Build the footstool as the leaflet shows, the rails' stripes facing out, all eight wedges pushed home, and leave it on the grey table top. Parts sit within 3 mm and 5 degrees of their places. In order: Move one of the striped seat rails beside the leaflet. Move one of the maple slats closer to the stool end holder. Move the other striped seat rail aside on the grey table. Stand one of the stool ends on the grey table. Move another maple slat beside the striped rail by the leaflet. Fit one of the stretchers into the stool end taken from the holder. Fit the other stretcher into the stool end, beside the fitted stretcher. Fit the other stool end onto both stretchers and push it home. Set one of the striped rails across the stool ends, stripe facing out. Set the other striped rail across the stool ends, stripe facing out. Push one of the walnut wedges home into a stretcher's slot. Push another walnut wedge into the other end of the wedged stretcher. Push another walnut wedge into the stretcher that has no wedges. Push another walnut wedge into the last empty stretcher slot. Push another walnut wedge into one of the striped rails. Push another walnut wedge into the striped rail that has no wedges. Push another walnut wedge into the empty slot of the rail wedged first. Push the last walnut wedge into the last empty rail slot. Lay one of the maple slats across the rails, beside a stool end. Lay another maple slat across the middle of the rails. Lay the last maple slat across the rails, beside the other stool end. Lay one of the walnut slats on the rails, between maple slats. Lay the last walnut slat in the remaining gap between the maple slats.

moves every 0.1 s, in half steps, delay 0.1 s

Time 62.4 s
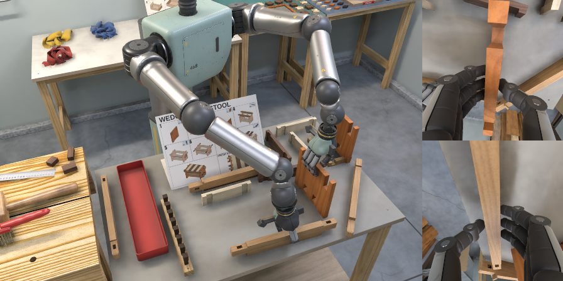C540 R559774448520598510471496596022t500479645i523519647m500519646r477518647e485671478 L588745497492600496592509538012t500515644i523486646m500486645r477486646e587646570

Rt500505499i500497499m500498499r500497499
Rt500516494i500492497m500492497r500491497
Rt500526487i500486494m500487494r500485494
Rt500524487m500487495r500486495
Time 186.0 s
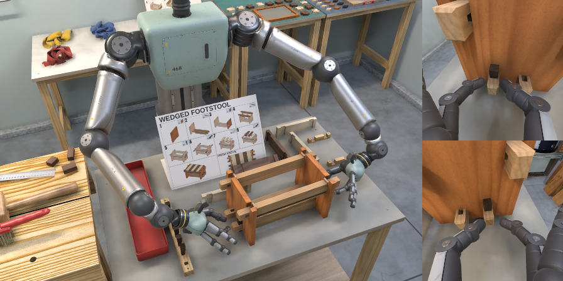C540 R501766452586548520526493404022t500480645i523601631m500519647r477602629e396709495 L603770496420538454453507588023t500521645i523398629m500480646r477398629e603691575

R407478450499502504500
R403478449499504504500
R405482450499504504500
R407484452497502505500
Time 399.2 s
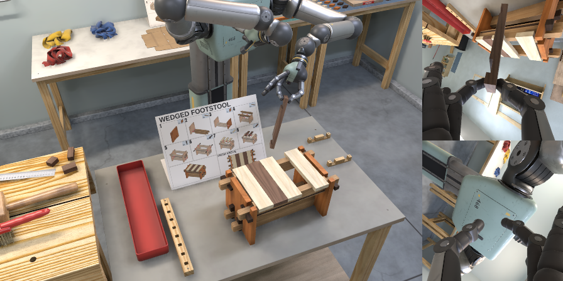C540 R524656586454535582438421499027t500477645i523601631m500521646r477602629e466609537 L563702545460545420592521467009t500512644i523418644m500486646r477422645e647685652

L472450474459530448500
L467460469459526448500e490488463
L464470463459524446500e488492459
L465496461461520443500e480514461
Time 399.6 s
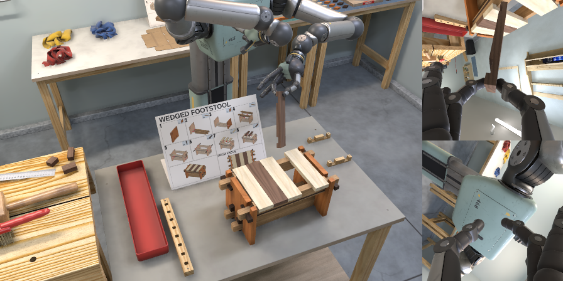C540 R524656586454535582438421499027t500477645i523601631m500521646r477602629e466609537 L556693538458536416581473448009t500512644i523418644m500486646r477422645e646682646

L469520460461516443500e475534470
L476544465460514441500e477544483
L486558474462510439500e479548495
L493568481464508437500
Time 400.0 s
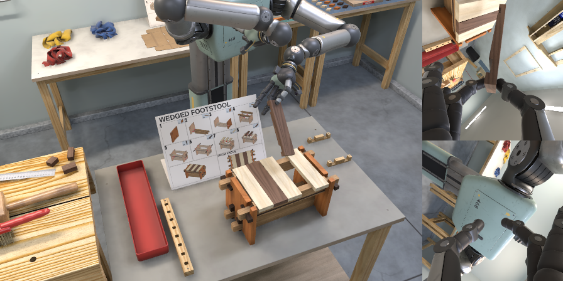C540 R524656586454535582438421499027t500477645i523601631m500521646r477602629e466609537 L551699529462528412553429454009t500512644i523418644m500486646r477422645e641687639

L496570485466506437500
L500580486467504434500
L502586486471502434500
L506588485478500437500
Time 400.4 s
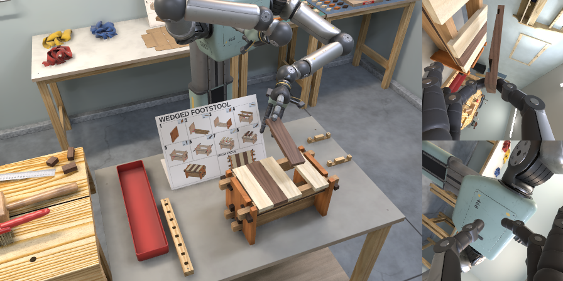C540 R524656586454535582438421499027t500477645i523601631m500521646r477602629e466609537 L550718525471522407504403476009t500513644i523418644m500486646r477422645e635700638

L509584482483498446500
L513572480490498465500
L513554478496498485500
L508526487
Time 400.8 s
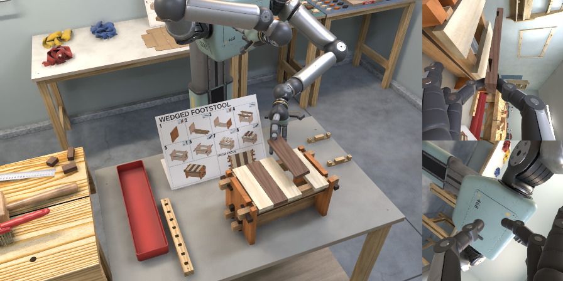C540 R524656586454535582438421499027t500477645i523601631m500521646r477602629e466609537 L553734520478522405478404483009t500513644i523418644m500486646r477422645e630705635

L502506498500500498500
hold
L499496504
L498500500495500507500
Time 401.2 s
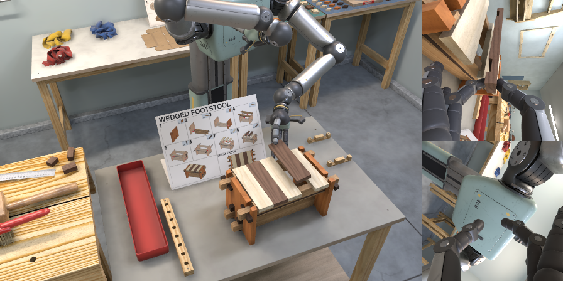C540 R524656586454535582438421499027t500477645i523601631m500521646r477602629e466609537 L553735519478522405477404483009t500513644i523418644m500486646r477422645e629705635

L499516484481496544500
L500530472467492574500e429586511
L501530482472492555500
L501516494487494520500
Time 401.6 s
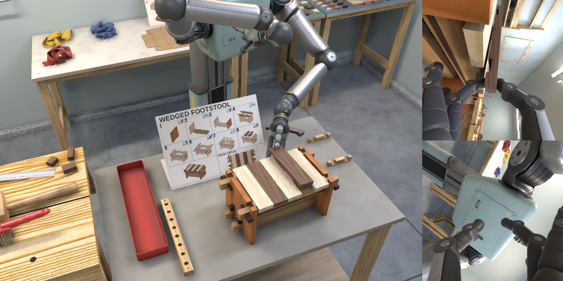C540 R524656586454535582438421499027t500477645i523601631m500521646r477602629e466609537 L553739515478500403511401497009t500513644i523418644m500486646r477422645e622715637

L506506501497494505500
L513500506500494498500
L511494506506498485500
L507486503512502474500
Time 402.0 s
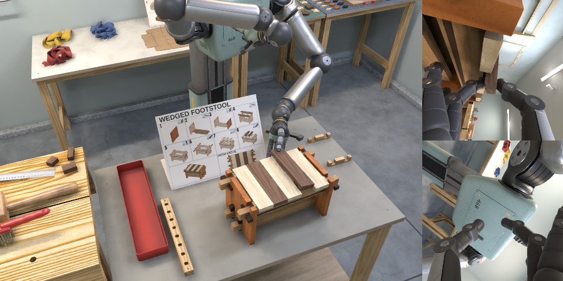C540 R524656586454535582438421499027t500477645i523601631m500521646r477602629e466609537 L555741515481498402514401500009t500513644i523418644m500486646r477422645e617719638

L507486503515504467500
L507492505515504465500
L507498503515504465500
L505504503515504467500
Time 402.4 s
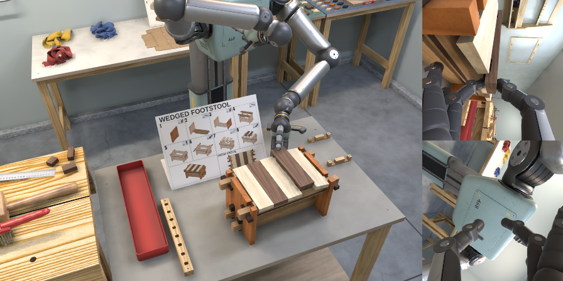C540 R524656586454535582438421499027t500477645i523601631m500521646r477602629e466609537 L555739515479513403490401489009t500513644i523418644m500486646r477422645e624712636

L502504500511504478500
L498502498505504491500
L495498497
L494498499498502502500
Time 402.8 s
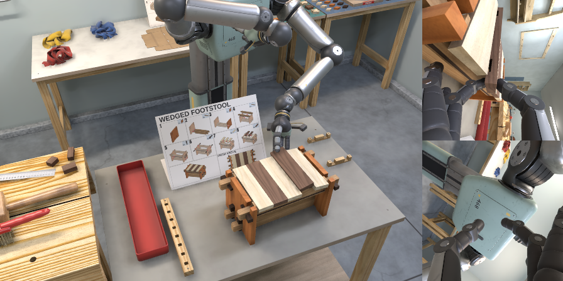C540 R524656586454535582438421499027t500477645i523601631m500521646r477602629e466609537 L555740514479521405477404484009t500513644i523418644m500486646r477422645e626707633

L494500501494502513500
L498504502489502522500
L502506502488500524500
L502508500489498522500
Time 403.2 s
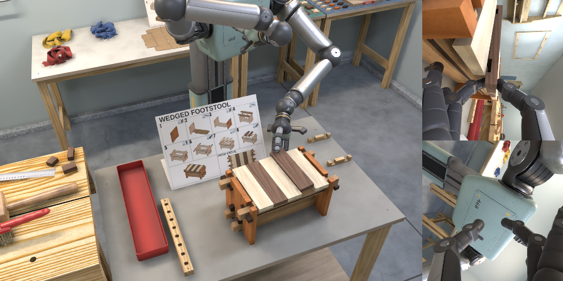C540 R524656586454535582438421499027t500477645i523601631m500521646r477602629e466609537 L555741514476514404488401488009t500513644i523418644m500486646r477422645e625710634

L502508500494496513500
L502506500499494504500
L500502500500494500500
hold
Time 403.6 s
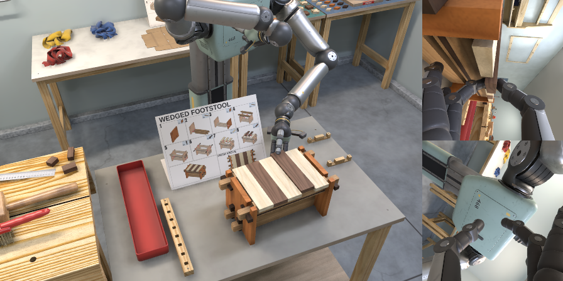C540 R524656586454535582438421499027t500477645i523601631m500521646r477602629e466609537 L555743513478509403496400491009t500513644i523418644m500486646r477422645e622714636

hold
L499498504t500478489m500535480
L497498507t500492497m500513495
Lt500501500m500500501
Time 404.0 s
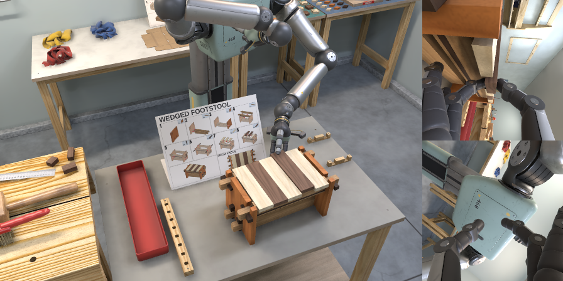C540 R524656586454535582438421499027t500477645i523601631m500521646r477602629e466609537 L555743514479509403496400491010t500513644i523418644m500486646r477422645e621714636

Lm500499500
Lt500500499
Lt500500499m500500499
L494498513t500502499m500498499
L490498524t500503500
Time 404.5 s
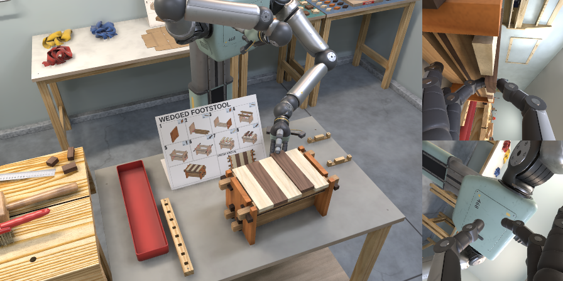C540 R524656586454535582438421499027t500477645i523601631m500521646r477602629e466609537 L555742514479509403496400491014t500515644i523418644m500483647r477422645e621715636

L490502528t500503500e503502506
L492508526t500503500i500496498r500496498
L494522515t500503501i500489493r500486492
L499534504i500489493m500500501r500483490
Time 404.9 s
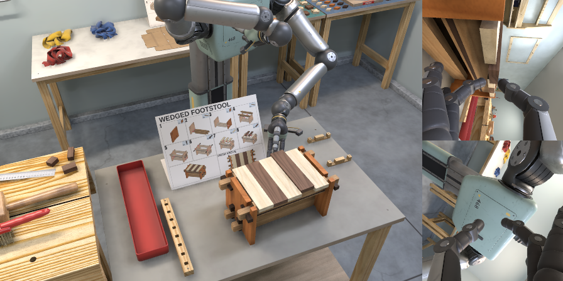C540 R524656586454535582438421499027t500477645i523601631m500521646r477602629e466609537 L553743519479509403496400491019t500518644i523417643m500482646r477421645e622715637

L501526496i500490493
L505508491i500491493r500489491
L504498489t500501500i500493494r500493494
L504496489i500495495
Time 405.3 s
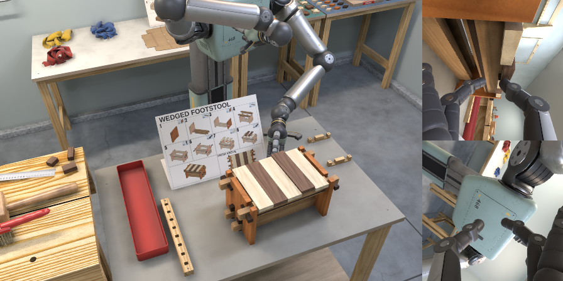C540 R524656586454535582438421499027t500477645i523601631m500521646r477602629e466609537 L553749518479509403496400491021t500520645i523404635m500481647r477404635e620717637

Li500496497r500497498
hold
hold
Lt500502501m500499500
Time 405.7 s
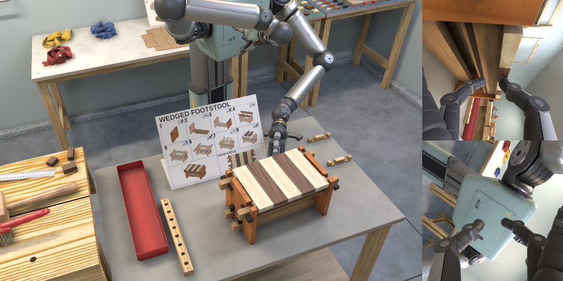C540 R524656586454535582438421499027t500477645i523601631m500521646r477602629e466609537 L553748517478509403496400491020t500519644i523398630m500482647r477398630e620717637

hold
L498498511
L492498524
L484500537
L482498541r500499499
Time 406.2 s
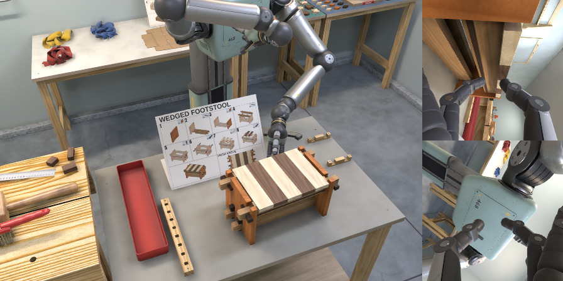C540 R524656586454535582438421499027t500477645i523601631m500521646r477602629e466609537 L552748519479509403496400491022t500521645i523398630m500481647r477399630e620717638

L488498528i500500499
hold
Li500499499
hold
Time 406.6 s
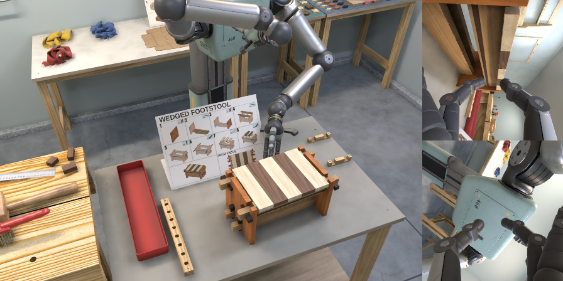C540 R524656586454535582438421499027t500477645i523601631m500521646r477602629e466609537 L550748524479509403496400491023t500521645i523399630m500481647r477398629e620719641

L505494503500500498500t500501500m500499500
L524478508503504491500t500505500m500495500
L546458511509508482500t500507500m500493500
L566436508517514469500
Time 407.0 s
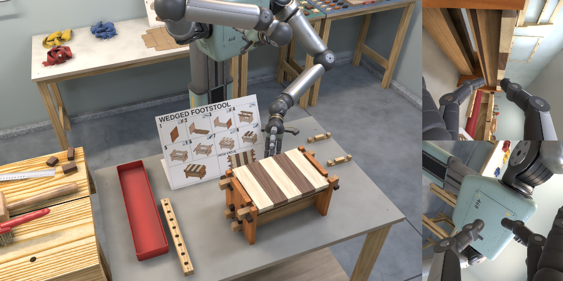C540 R524656586454535582438421499027t500477645i523601631m500521646r477602629e466609537 L552747525478511403493401490025t500522645i523397629m500479647r477398629e623717641

L573422503524520458500m500497500
L574412494527526451500e582340493
L569410485528532447500e557334479
L559406475528536447500e528334461
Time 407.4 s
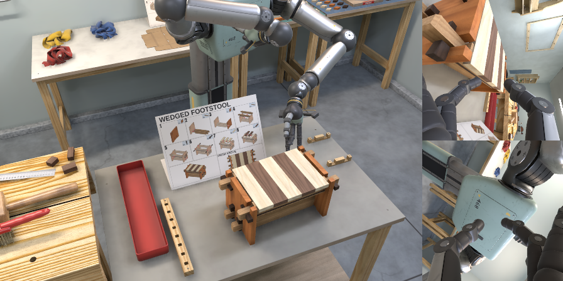C540 R524656586454535582438421499027t500477645i523601631m500521646r477602629e466609537 L567732525471532410464409479036t500528645i523397629m500474647r477398629e641691642

L549404462530540449500
L532402446530544449500
L516406435531546453500
L497414430526542461500
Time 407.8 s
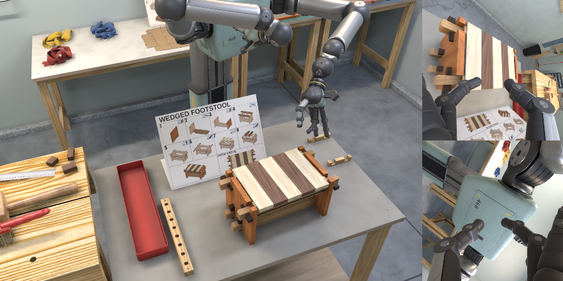C540 R524656586454535582438421499027t500477645i523601631m500521646r477602629e466609537 L578713516465561428427435480036t500528645i523397629m500474647r477398629e642658631

L483426430522536470500
L477446441515528479500
L474460453510520486500
L486480476505510493500
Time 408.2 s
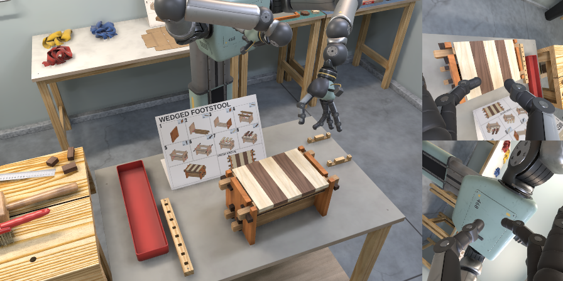C540 R524656586454535581438421499027t500477645i523601631m500521646r477602629e466609537 L575697501464578449411456494036t500528645i523397629m500474647r477398629e622637612

L497492494
hold
hold
hold
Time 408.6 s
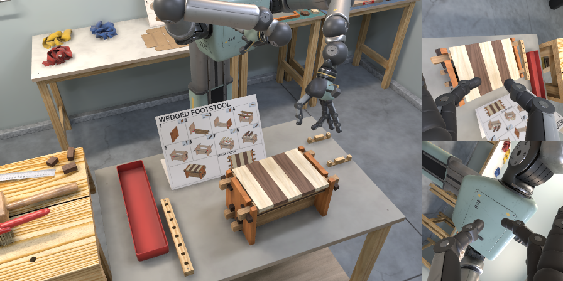C540 R524656586454535582438421499027t500477645i523601631m500521646r477602629e466609537 L574695498464581453409458497036t500528645i523397629m500474647r477398629e616634607

hold
L496498503
L497498505
hold
